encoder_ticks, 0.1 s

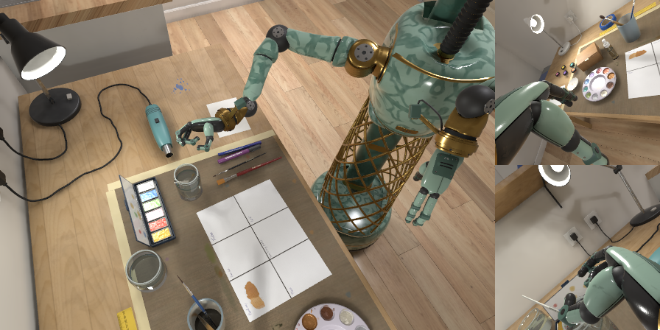R joints 60 95 94 96 -29 39 36, 449 -522 898, 99 8 -8, 8 -100 -1, 18, tips 14 18 91, 14 61 92, 6 36 62. L joints 150 -6 45 71 -47 -59 55, 454 -17 1002, 0 0 -100, -100 0 0, 81, tips 13 10 103, 18 -89 104, 3 -89 105. Torso joints 558. Camera 853 -223 1571, -51 -18 -84, -36 93 2
2734,3132,3114,3143,1714,2496,2458,18,14,18,91,14,61,92,6,36,62,3751,1977,2562,2852,1515,1379,2674,81,13,10,103,18,-89,104,3,-89,105,558

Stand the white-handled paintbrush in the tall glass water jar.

2747,3241,3112,3229,1705,2470,2470,26,13,12,91,13,68,92,6,37,62,3748,1977,2561,2849,1514,1379,2672,81,13,10,103,18,-89,104,3,-89,105,558
